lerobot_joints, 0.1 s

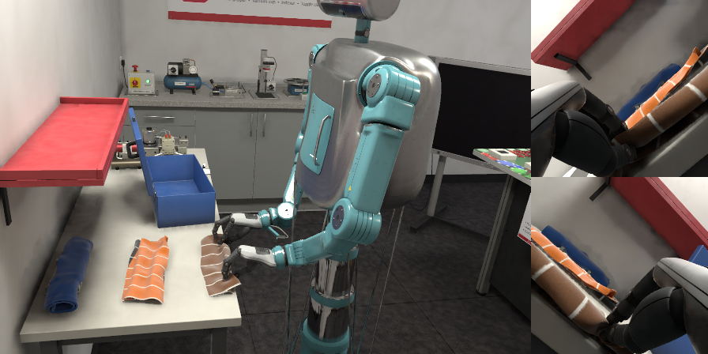R joints 1 13 -63 68 -92 -57 123, 358 -84 27, 67 1 -74, 74 2 67, 6, tips 11 39 124, 17 51 126, 5 69 123. L joints 17 20 -92 70 -70 -73 128, 360 102 26, 67 -3 -74, -74 4 -67, 0, tips 15 -39 123, 21 -54 125, 4 -54 124. Torso joints 539. Base. Camera 512 1192 768, -20 -91 -37, -98 19 6
{"right_j1.pos": 0.6, "right_j2.pos": 13.5, "right_j3.pos": -62.5, "right_j4.pos": 68.0, "right_j5.pos": -92.1, "right_j6.pos": -57.5, "right_j7.pos": 123.3, "right_grip.pos": 7, "right_thumb_x.pos": 11.1, "right_thumb_y.pos": 38.9, "right_thumb_z.pos": 123.6, "right_index_x.pos": 17.1, "right_index_y.pos": 51.4, "right_index_z.pos": 125.5, "right_middle_x.pos": 4.7, "right_middle_y.pos": 68.9, "right_middle_z.pos": 123.3, "left_j1.pos": 16.8, "left_j2.pos": 20.4, "left_j3.pos": -91.9, "left_j4.pos": 69.8, "left_j5.pos": -70.1, "left_j6.pos": -72.6, "left_j7.pos": 127.7, "left_grip.pos": 0, "left_thumb_x.pos": 15.1, "left_thumb_y.pos": -39.5, "left_thumb_z.pos": 123.1, "left_index_x.pos": 20.8, "left_index_y.pos": -53.7, "left_index_z.pos": 124.6, "left_middle_x.pos": 4.4, "left_middle_y.pos": -53.8, "left_middle_z.pos": 124.4, "t1.pos": 538.5, "forward.pos": 0.0, "left.pos": 0.0, "turn_left.pos": 0.0}

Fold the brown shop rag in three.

{"right_j1.pos": 0.6, "right_j2.pos": 13.8, "right_j3.pos": -62.3, "right_j4.pos": 68.7, "right_j5.pos": -91.8, "right_j6.pos": -57.3, "right_j7.pos": 122.8, "right_grip.pos": 0, "right_thumb_x.pos": 17.1, "right_thumb_y.pos": 56.7, "right_thumb_z.pos": 116.5, "right_index_x.pos": 19.3, "right_index_y.pos": 35.5, "right_index_z.pos": 119.9, "right_middle_x.pos": 4.7, "right_middle_y.pos": 69.0, "right_middle_z.pos": 123.2, "left_j1.pos": 17.0, "left_j2.pos": 20.9, "left_j3.pos": -91.7, "left_j4.pos": 71.1, "left_j5.pos": -69.5, "left_j6.pos": -72.2, "left_j7.pos": 126.9, "left_grip.pos": 0, "left_thumb_x.pos": 17.1, "left_thumb_y.pos": -54.5, "left_thumb_z.pos": 118.1, "left_index_x.pos": 20.7, "left_index_y.pos": -44.1, "left_index_z.pos": 120.5, "left_middle_x.pos": 4.6, "left_middle_y.pos": -49.7, "left_middle_z.pos": 122.5, "t1.pos": 538.5, "forward.pos": 0.1, "left.pos": 0.0, "turn_left.pos": 0.0}
